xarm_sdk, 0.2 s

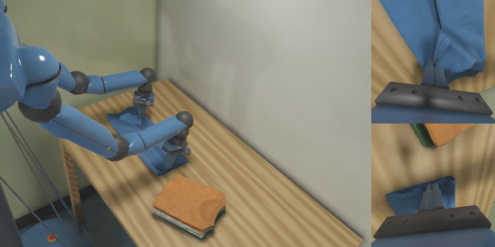R 547 -193 832, -31 0 -95, -95 0 31, 2. L 626 152 841, -12 8 -99, -83 54 14, 5. Base. Camera -148 -1115 2016, 49 59 -64, 80 -60 6
right.set_servo_cartesian([546.9, -192.8, 831.7, 162.0, -0.1, -89.9])
right.set_gripper_position(20)
left.set_servo_cartesian([626.3, 152.4, 840.5, 171.9, -0.1, -123.2])
left.set_gripper_position(42)
base.move(0.0, 0.0, 0.0)

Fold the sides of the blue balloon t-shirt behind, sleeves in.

right.set_servo_cartesian([550.7, -193.0, 832.3, 161.9, -0.1, -89.9])
right.set_gripper_position(164)
left.set_servo_cartesian([629.8, 150.0, 840.1, 171.9, -0.1, -123.3])
left.set_gripper_position(162)
base.move(0.1, 0.1, 0.0)
